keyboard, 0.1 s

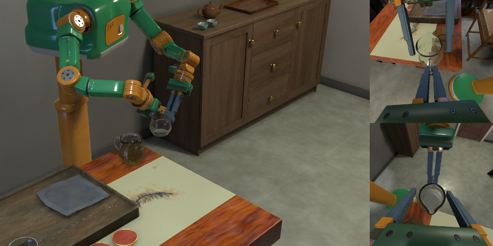R -75 859 1664, 35 71 61, 87 0 -50, 80. L -49 886 1705, -33 73 -60, -87 1 49, 8. Camera 1002, 0 47 88, 100 -1 0

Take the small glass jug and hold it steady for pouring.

L> x8
